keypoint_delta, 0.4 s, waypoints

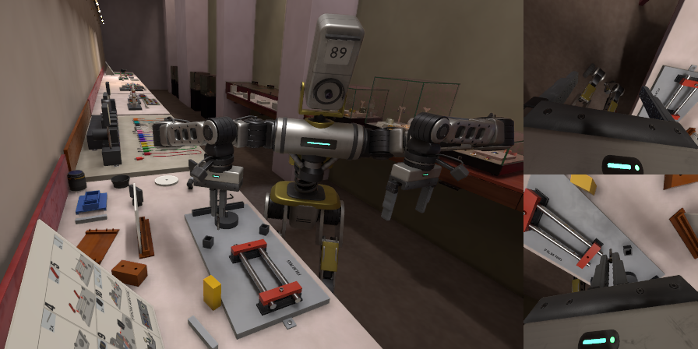R -87 364 622, -1 100 0, -99 -1 15, 8. L 376 323 606, 0 100 0, -91 0 -41, 110. Base. Camera 1354, 3 38 92, 100 -7 0

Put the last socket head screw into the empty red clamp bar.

R571536520493499509509499493 L500500500 B500500500
